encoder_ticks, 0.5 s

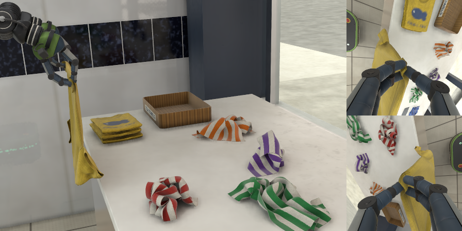R joints -15 -26 145 -24 -58 -152, 418 -187 367, 43 -1 -90, -89 18 -42, 0, tips 0 -9 145, 12 6 146, -12 8 145. L joints -34 -20 141 -39 -68 -138, 422 110 367, 42 0 -91, 89 17 42, 0, tips 0 7 145, 12 -6 146, -12 -6 146. Torso joints 841. Base. Camera 338 -1486 644, 27 91 -30, 95 -30 -5
1877,1747,3695,1770,1392,322,0,0,-9,145,12,6,146,-12,8,145,1666,1818,3649,1603,1279,474,0,0,7,145,12,-6,146,-12,-6,146,841,0,0,2048

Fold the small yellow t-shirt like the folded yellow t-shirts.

1877,1748,3694,1770,1391,321,0,0,14,132,12,-11,138,-12,-8,138,1667,1818,3649,1604,1278,473,0,0,-16,132,12,12,137,-12,12,137,841,0,0,2048
